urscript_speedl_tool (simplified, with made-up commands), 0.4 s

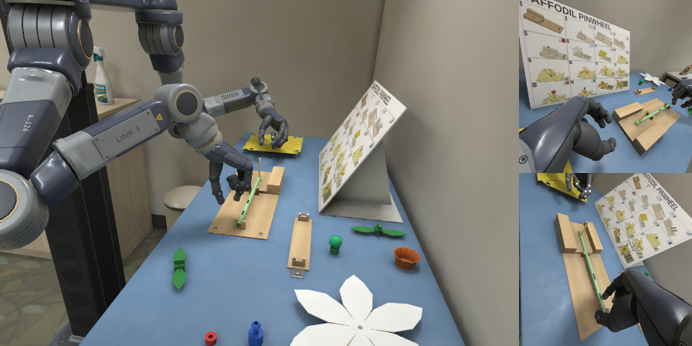R -57 335 646, -3 100 -7, 85 6 52, 12, tips 15 28 125, 15 65 126, 6 44 75, -10 40 66, -22 39 60. L 36 326 1007, -33 62 -72, -91 0 42, 26, tips 15 -26 125, 24 -68 125, 6 -67 125, -10 -41 66, -21 -39 60. Base. Camera 1182, 1 39 92, 100 -3 0

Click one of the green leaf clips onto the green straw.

right: speedl(in_tool([-0.055, -0.090, 0.013, -0.05, -0.01, -0.70]), a=5)
right: rq_move(255)
right: set_thumb([0.000, 0.016, -0.006])
right: set_index([0.003, -0.022, -0.006])
right: set_middle([-0.001, -0.001, -0.006])
right: set_ring([0.000, -0.001, -0.006])
right: set_little([0.001, 0.002, -0.004])
left: speedl(in_tool([0.000, 0.000, 0.000, 0.00, 0.00, 0.00]), a=5)
left: rq_move(188)
left: set_thumb([0.000, 0.000, 0.000])
left: set_index([0.000, 0.000, 0.000])
left: set_middle([0.000, 0.000, 0.000])
left: set_ring([0.000, 0.000, 0.000])
left: set_little([0.000, 0.000, 0.000])
set_base([0.000, 0.000, 0.000])
